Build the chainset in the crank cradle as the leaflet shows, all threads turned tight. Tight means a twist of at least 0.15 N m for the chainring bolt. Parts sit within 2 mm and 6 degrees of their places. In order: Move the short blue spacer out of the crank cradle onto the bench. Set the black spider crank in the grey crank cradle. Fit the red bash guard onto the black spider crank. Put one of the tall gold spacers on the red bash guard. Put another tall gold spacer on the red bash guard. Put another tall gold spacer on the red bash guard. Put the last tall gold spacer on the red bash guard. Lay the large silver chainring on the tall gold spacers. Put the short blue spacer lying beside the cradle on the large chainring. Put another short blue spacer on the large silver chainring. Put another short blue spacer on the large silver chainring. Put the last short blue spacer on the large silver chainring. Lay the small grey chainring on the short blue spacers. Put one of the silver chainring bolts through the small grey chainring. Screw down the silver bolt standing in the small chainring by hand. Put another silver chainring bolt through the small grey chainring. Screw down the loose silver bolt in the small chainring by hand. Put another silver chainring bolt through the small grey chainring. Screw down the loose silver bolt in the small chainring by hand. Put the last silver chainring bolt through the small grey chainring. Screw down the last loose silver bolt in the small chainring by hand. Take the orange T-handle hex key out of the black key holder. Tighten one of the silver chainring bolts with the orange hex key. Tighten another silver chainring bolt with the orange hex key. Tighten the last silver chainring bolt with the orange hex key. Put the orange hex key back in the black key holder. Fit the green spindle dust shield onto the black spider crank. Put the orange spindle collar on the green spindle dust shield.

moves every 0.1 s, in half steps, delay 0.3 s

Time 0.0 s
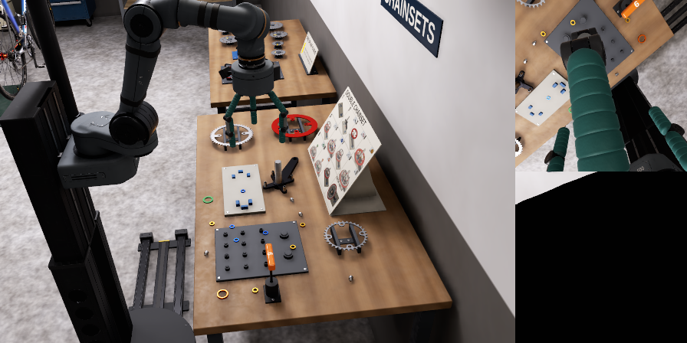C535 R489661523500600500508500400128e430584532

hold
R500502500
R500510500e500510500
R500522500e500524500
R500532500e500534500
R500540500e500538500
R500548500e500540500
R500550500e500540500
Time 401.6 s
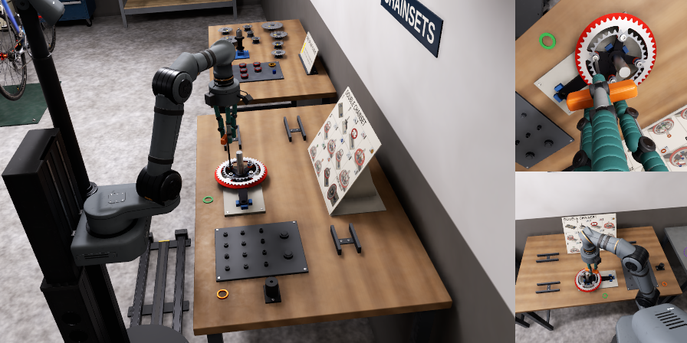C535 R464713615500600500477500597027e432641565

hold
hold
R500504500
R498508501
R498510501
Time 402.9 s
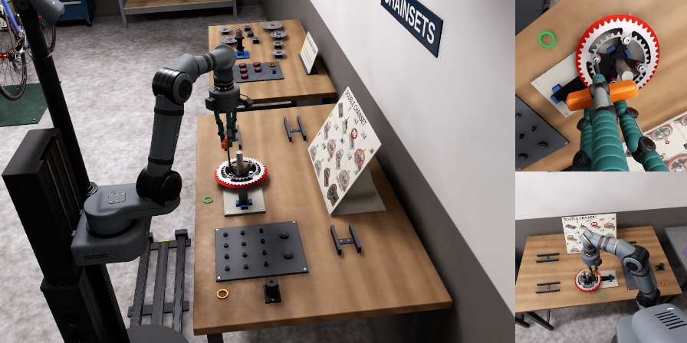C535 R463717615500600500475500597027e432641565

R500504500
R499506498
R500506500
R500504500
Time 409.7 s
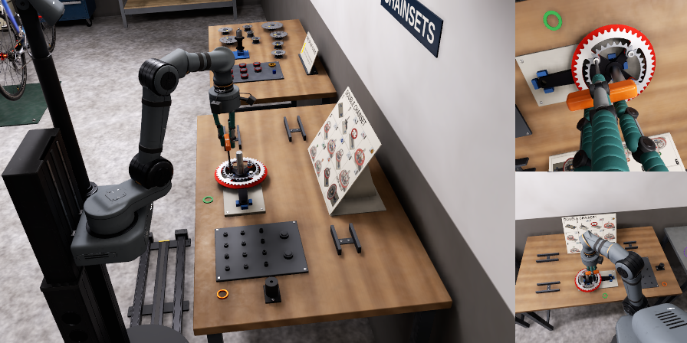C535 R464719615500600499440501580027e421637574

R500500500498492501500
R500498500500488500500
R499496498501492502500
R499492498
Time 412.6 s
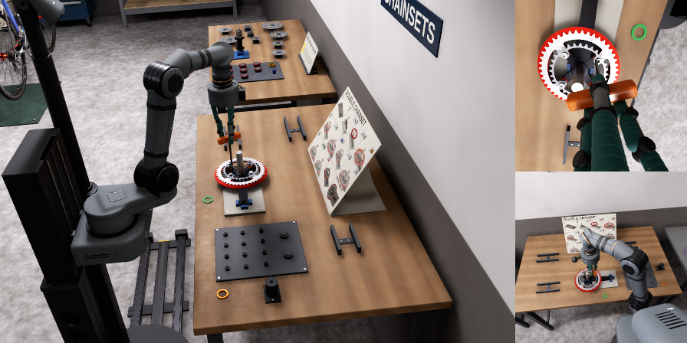C535 R463714615501600500461500408027e426638568

R502500499502424499500
R499498498502424499500
R499498498500422500500
R500498500500422500500
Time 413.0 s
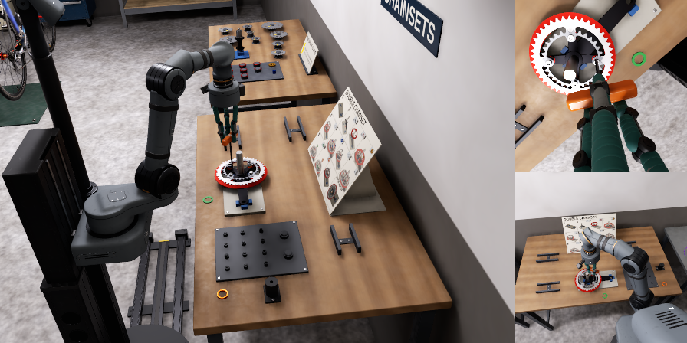C535 R463714615500600500525500403027e427638567

R500498500500424500500
R499498498500424500500
R499498498500424500500
R500498500500422500500
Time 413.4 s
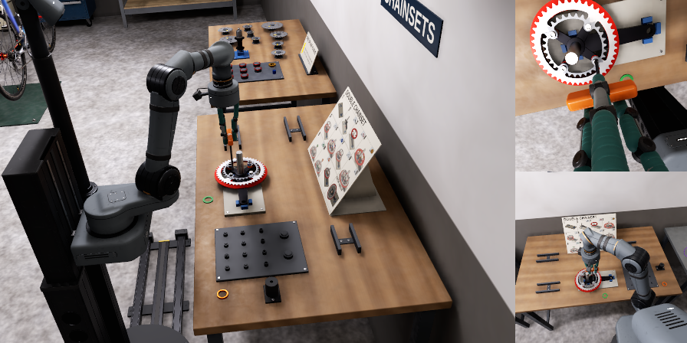C535 R463713614500600500575500434027e428638566

R500500500500424500500
R502500499500424500500
R502498499500424500500
R499498498500424500500
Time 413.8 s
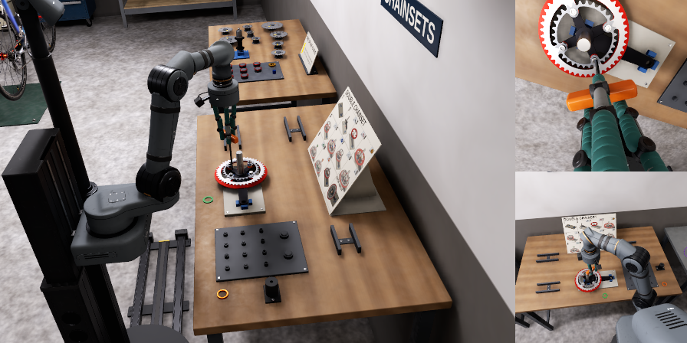C535 R463713614500600500599500486027e429639566

R499498498500422500500
R500500500500422500500
R500500500500424500500
R500500500500432500500
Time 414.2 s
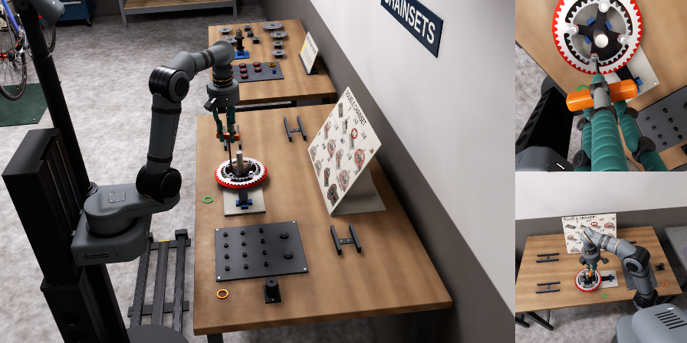C535 R463713614500600500590500544027e430639565

R500500500500440500500
R500500500500456500500
R499502498500472500500
hold
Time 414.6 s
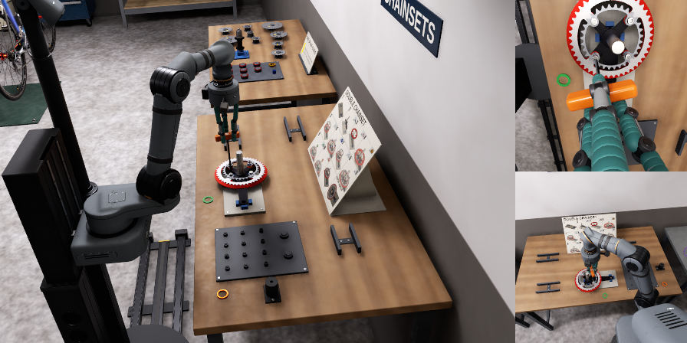C535 R463713614499600499558501581027e431640565

R500500500
R500500500500500500500
hold
R500500500500498500500
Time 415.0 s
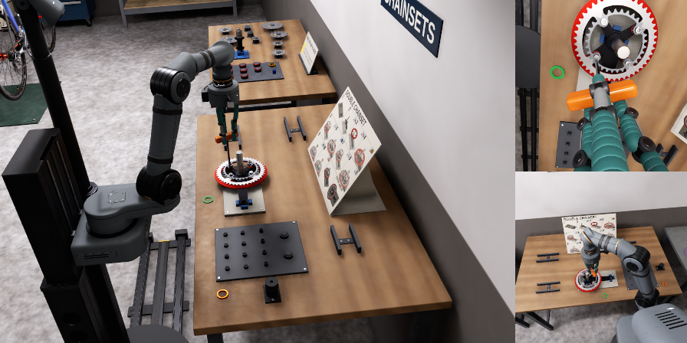C535 R463713614499600499551501586027e431640565

R500502500502494499500
R501508502502488499500
R500510500500486500500
R500510500500486500500
R500508500500484500500
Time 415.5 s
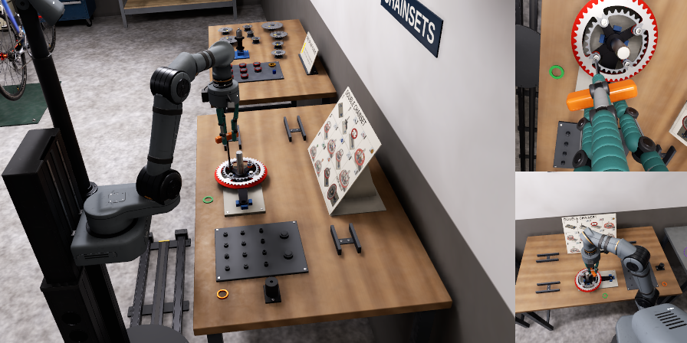C535 R463714614500600500548500588027e430640564

R500506500500486500500
R500506500500492500500
R500506500
R500504500
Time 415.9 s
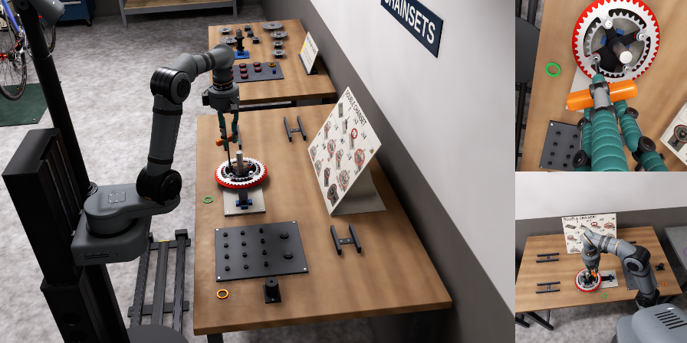C535 R463716614500600500537500593027e431640565

R500504500
R500504500
R500504500
R500504500
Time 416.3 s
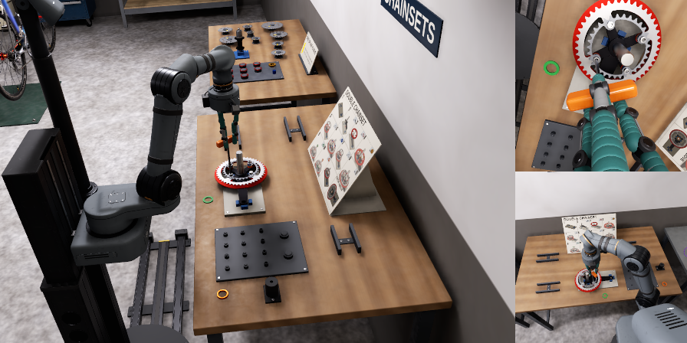C535 R463717614500600500535500594027e431640565

R500504500
R500504500
R500504500
hold
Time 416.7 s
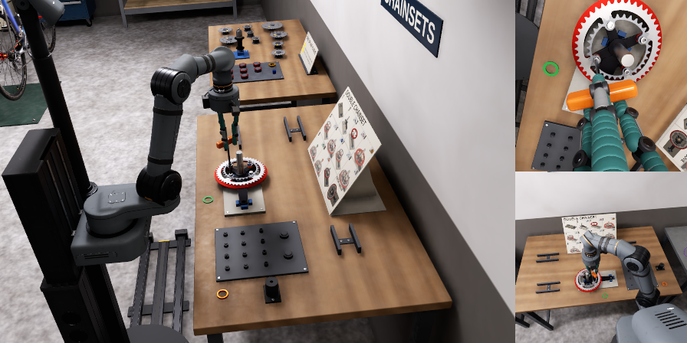C535 R463718614500600500535500594027e431640565

R500500500
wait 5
R499500498500538500500
R497500497500576500500
R496500498500588500500
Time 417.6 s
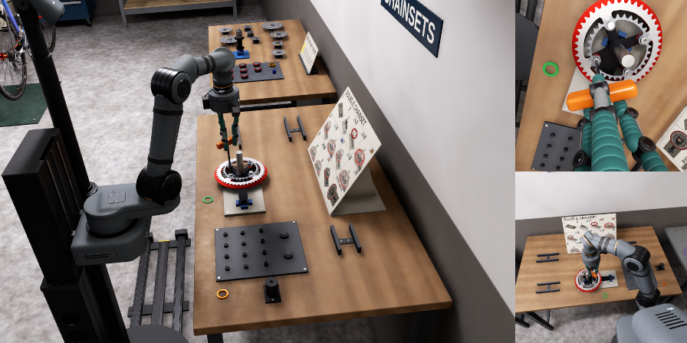C535 R463719614500600500535500594027e431640565

R496500498500588500500
R497500500498588501500
R497500500501590502500
R496500501500590500500
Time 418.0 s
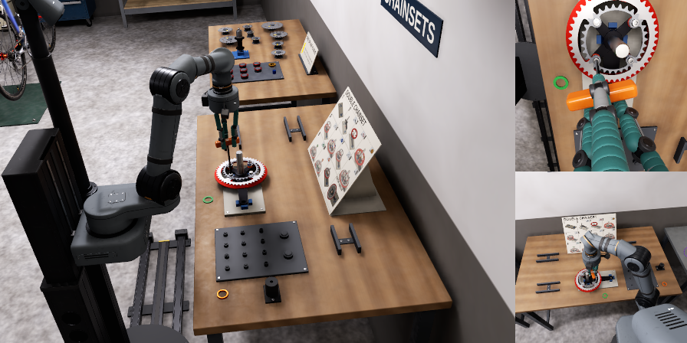C535 R462719614500600500578500562027e430639564

R496500501500586500500
R498500501500566500500
R500500500500500500500
hold
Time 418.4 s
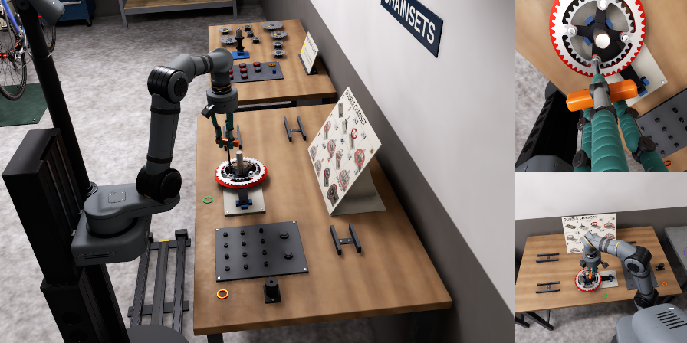C535 R462719614500600500600500500027e428639565

hold
hold
hold
hold
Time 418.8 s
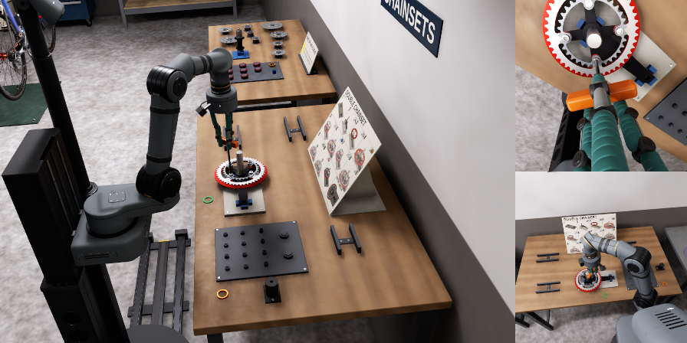C535 R462719614501600500600499493027e428639565

R500496500
R500492500
R500490500
R500490500
R500492500
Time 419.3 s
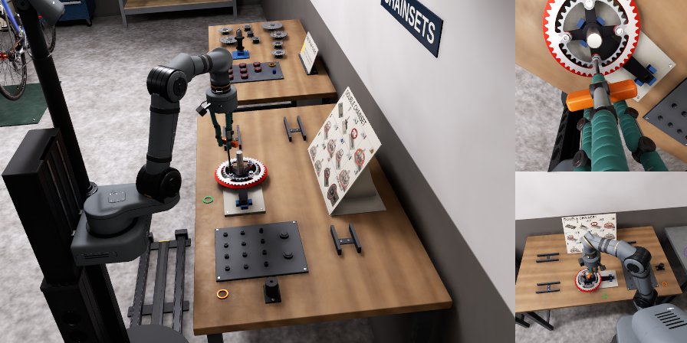C535 R462718614501600500600499493027e428639565

hold
hold
R500500497
R502492487500502500500
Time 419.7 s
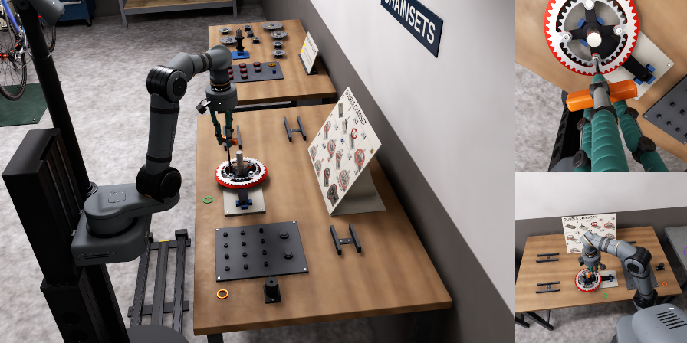C535 R462716614501600500600500493027e428639565

R505486472500506500500
R513488441500512500500
R521494411500518500500
R525498391500520500500
R527498382498522501500
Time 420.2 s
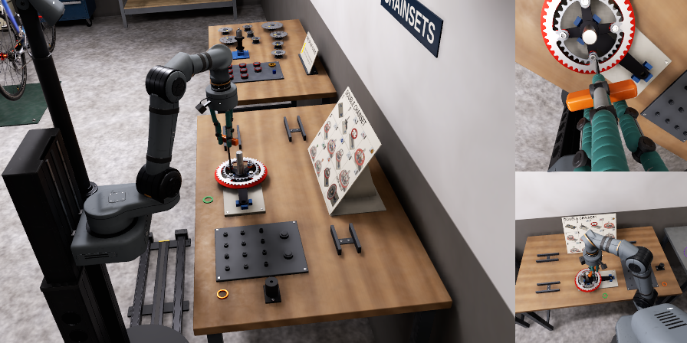C535 R462715610501600500599499489027e427637559

R526498380498524501500
R527498382498524501500
R529498380498524501500
R529498380498524501500
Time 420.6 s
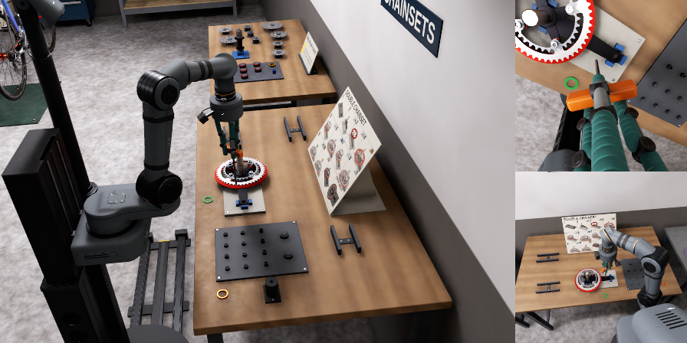C535 R469714582501600501596500471027e424635542

R527496382499522498500
R526496380497522500500
R528498379497524500500
R529498380498524501500
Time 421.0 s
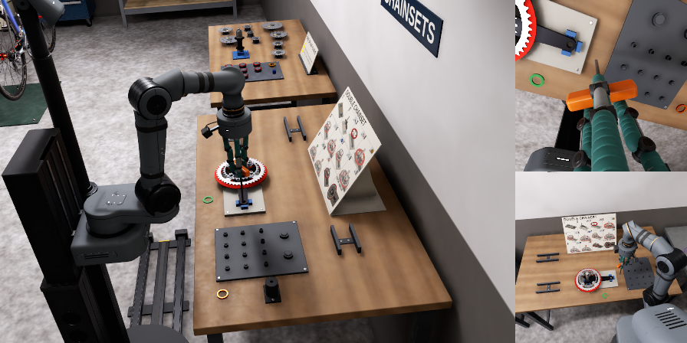C535 R475713559500600501590501457027e421634530

R530498382500524500500
R530498382499524498500
R527496382499522498500
R527496382497522500500
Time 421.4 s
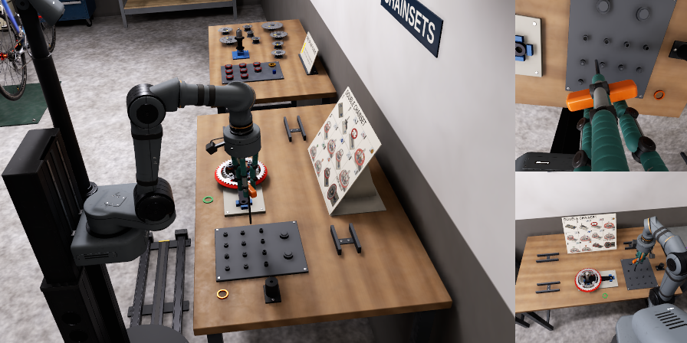C535 R481713529499600501579501439027e423635521

R529498380497524500500
R529498383499524498500
R525498397499520498500
R519500415499516498500
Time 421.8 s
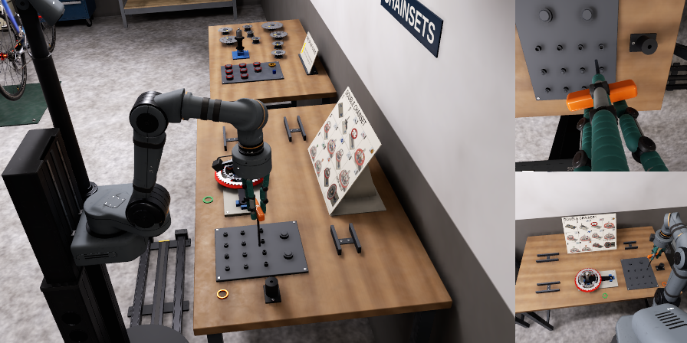C535 R488712502499600501567501426027e430637511

R512512450499510498500
R506522479
R502516496
hold
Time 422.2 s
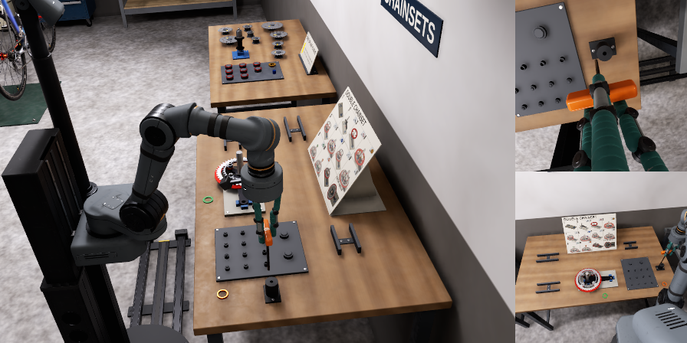C535 R492713484500600501558501418027e436640502

hold
hold
hold
R501502502
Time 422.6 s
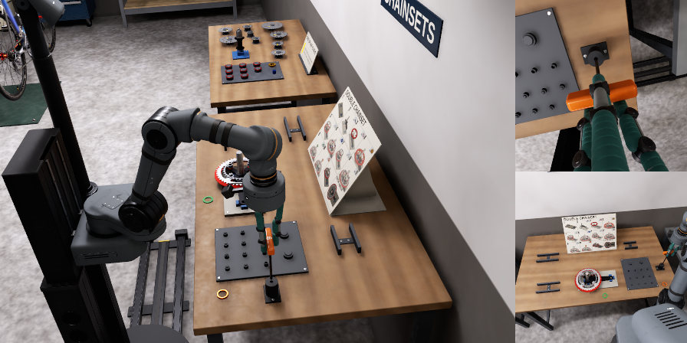C535 R492716483500600501558501418027e436640502

R501506502
R500508500
R500508500
R500508500
R500506500
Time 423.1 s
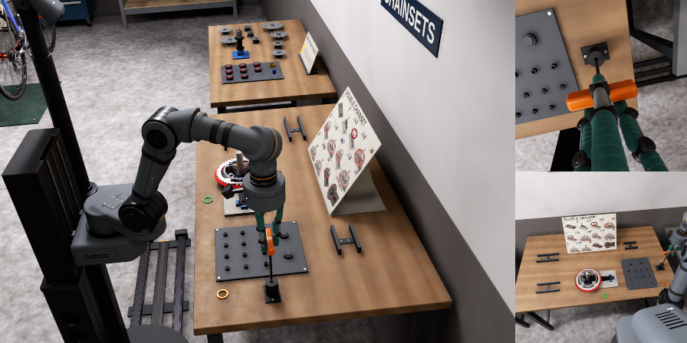C535 R492717483500600501558501418027e436640502

R498506501
R498506501500502500500
R500504500
R500506500
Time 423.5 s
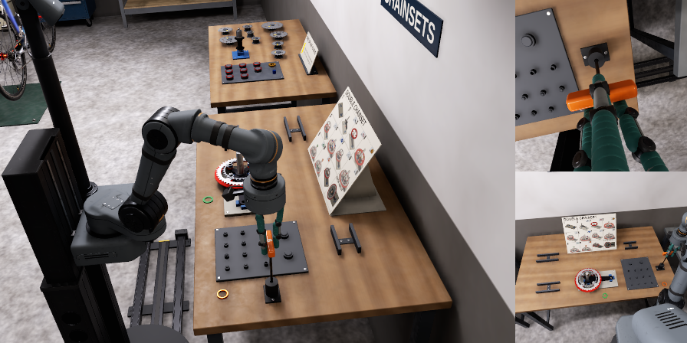C535 R492718483500600501558501418027e436640502

R500508500
R500508500
R500510500
R500510500
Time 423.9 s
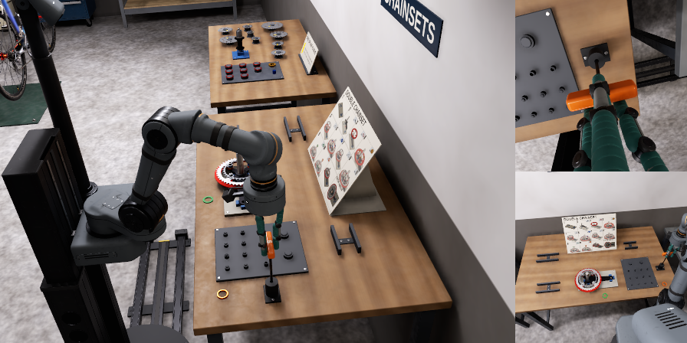C535 R492720483500600501557501418027e436640502

R500510500
R500510500
R500510500
R500510500
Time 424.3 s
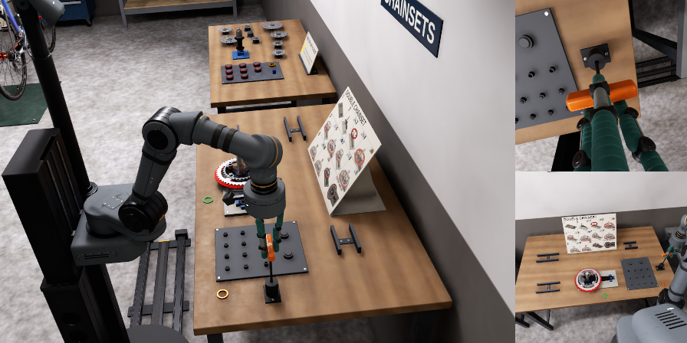C535 R492722483500600501557501418027e436640502

R500510500
R500510500
R500510500
R500510500
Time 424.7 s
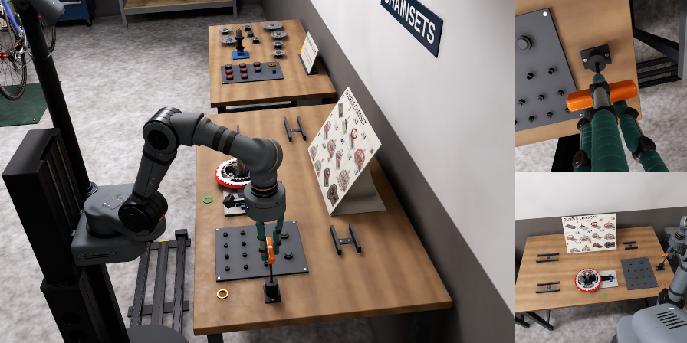C535 R492724483500600501557501418027e437640502

R500510500
R500510500
R500510500
R500508500
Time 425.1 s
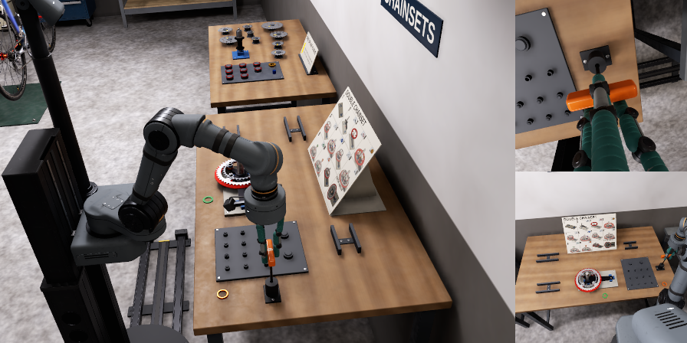C535 R492726483500600501557501418027e437641502

R500506500
R500506500
R500504500
R500504500
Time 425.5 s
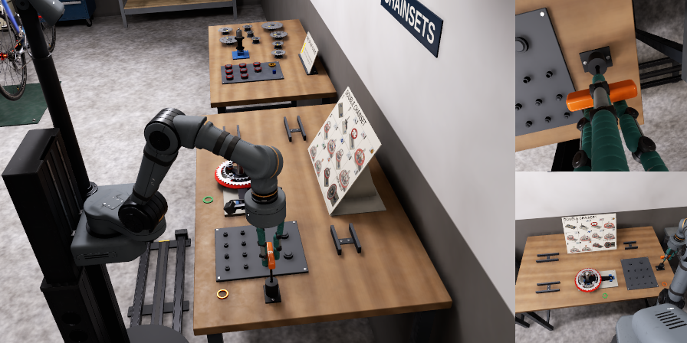C535 R492729483500600501557501418027e438641501

R500504500
R500504500
R500500500
hold
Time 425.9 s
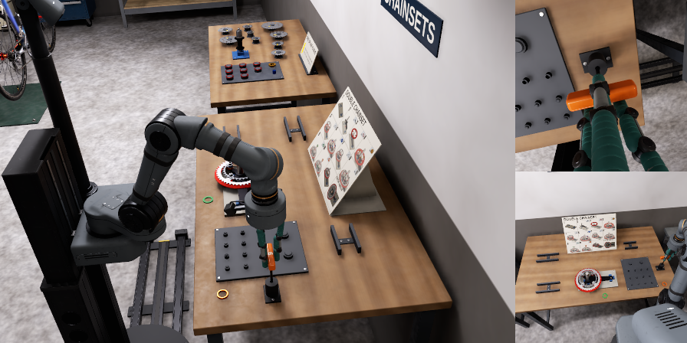C535 R492730483500600501557501418027e438641501

hold
hold
hold
hold
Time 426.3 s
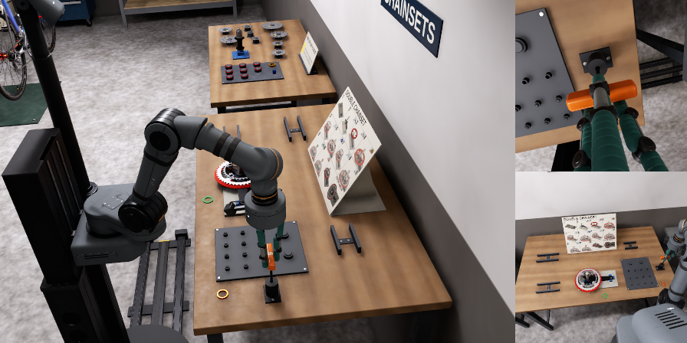C535 R492730483500600501557501418027e438641501

R500500500500500500510
R500500500500500500509
hold
hold
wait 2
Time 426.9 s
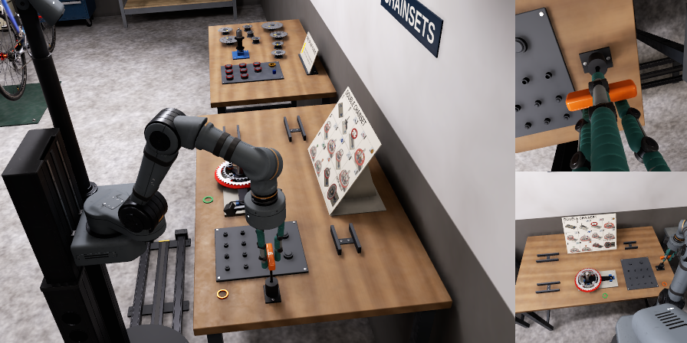C535 R492730483500600501557501418036e438641501

hold
hold
R500482500
R498462501500500500508
R493452514
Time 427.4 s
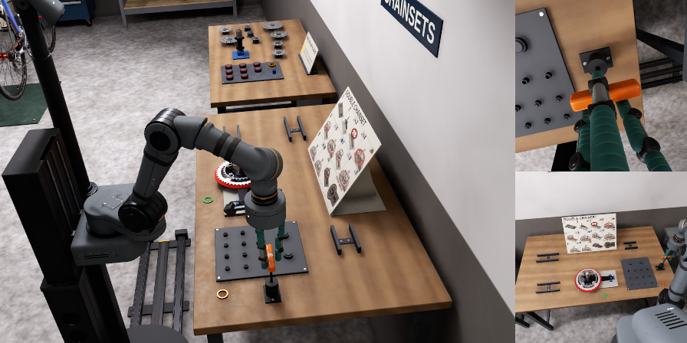C535 R492730483500600501557501418036e438641501

R488454532
R475472563
R460496592
R452514607
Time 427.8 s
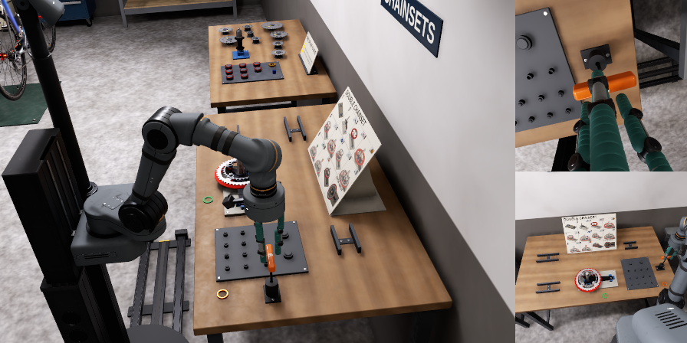C535 R491720486500600501557500418044e434639504

R450524611
R450534611
R452540610
R453540609
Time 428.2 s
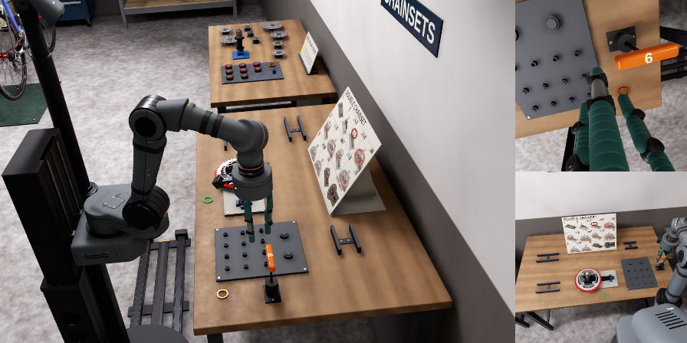C535 R483721505501600500557500418044e423635515

R453540609501502502500
R452540610
R452540610
R452538610501500502500
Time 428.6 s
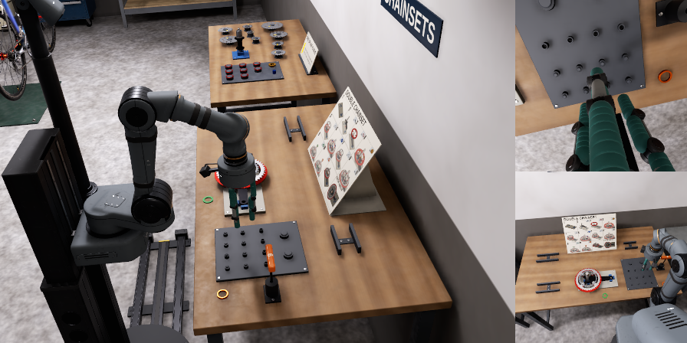C535 R471731533501600500557499418044e416634524

R453538609
R453538609
R453538609
R452536610501502502500
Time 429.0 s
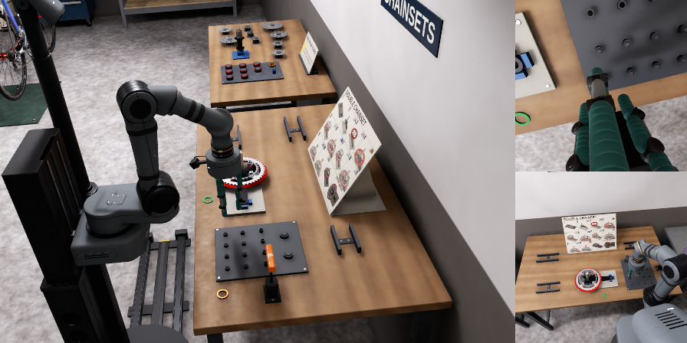C535 R461739554500600499557499418044e416634534

R453536609
R457534600
R462530588
R477524562
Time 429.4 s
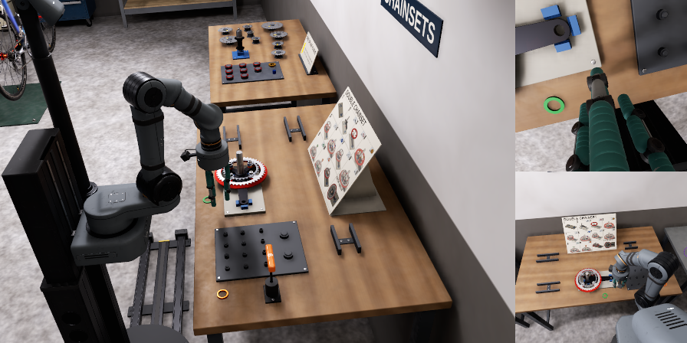C535 R451747578500600499556499417044e419634550

R487518537
R496510517
hold
hold
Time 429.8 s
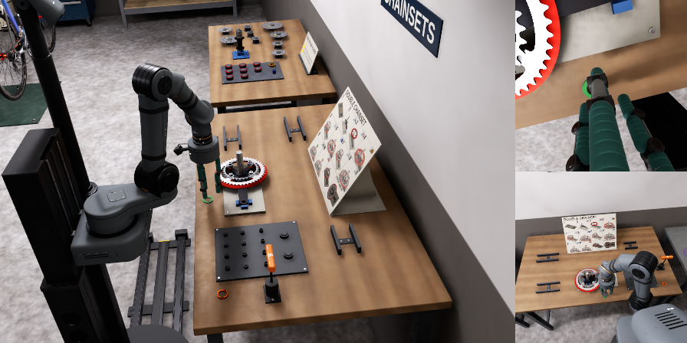C535 R443754595500600499556499417044e420636564

hold
hold
R496512498
R492524497
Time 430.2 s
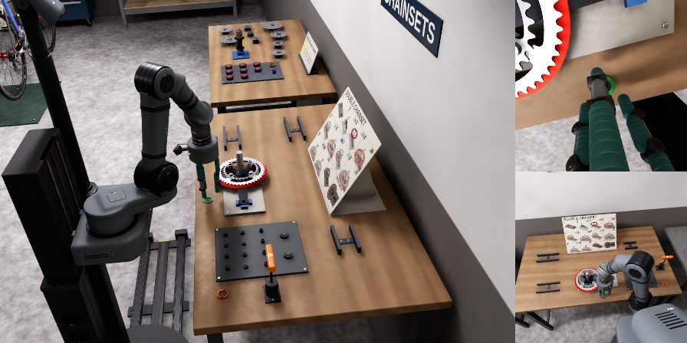C535 R443754596500600500556500417044e421636564

R493528495e515506511
R497524497e518508508
R497520497e515506511
R499516498e512506511
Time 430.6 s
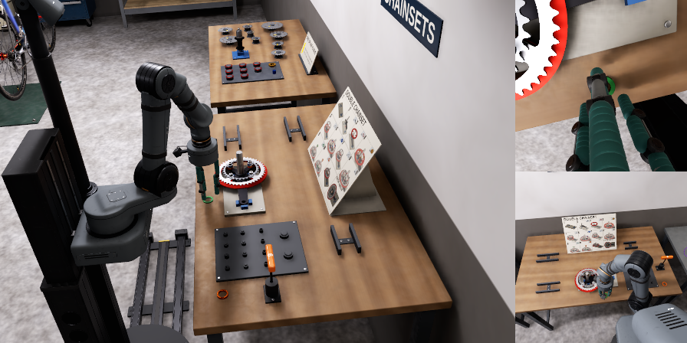C535 R442758596500600500556500417044e423637566

R500510500e507504505
Re503502500
hold
R500500500500500500490
